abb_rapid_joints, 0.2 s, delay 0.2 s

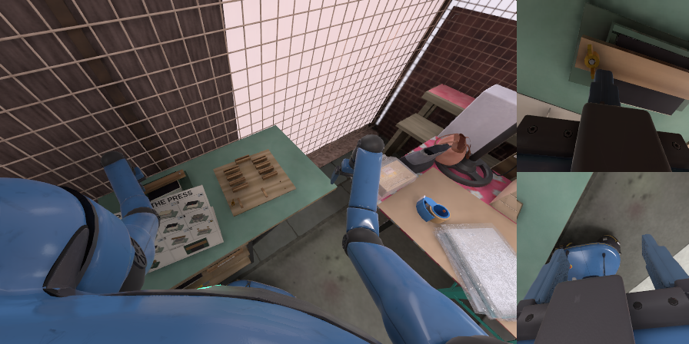R joints 2 33 79 0 -112 -2, 617 -235 201, 0 0 -100, 0 -100 0, 94. L joints 53 33 61 0 -90 0, 422 666 107, 5 6 -100, 80 -60 0, 0. Torso joints 722. Base. Camera 102 17 879, 57 14 -81, 24 -97 0
T_ROB_R: MoveAbsJ [2.0,33.0,78.7,0.0,-111.7,-2.0], vmax, fine, tool0;
T_ROB_R: g_MoveTo 94.0;
T_ROB_L: MoveAbsJ [52.9,33.1,61.1,0.1,-90.0,0.0], vmax, fine, tool0;
T_ROB_L: g_MoveTo 0.0;
Set_torso [722.2];
Set_base [0.0,0.0,0.0];

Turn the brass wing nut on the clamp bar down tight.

T_ROB_L: MoveAbsJ [53.2,32.6,64.8,0.2,-93.6,1.1], vmax, fine, tool0;
Set_base [0.0,0.1,0.0];
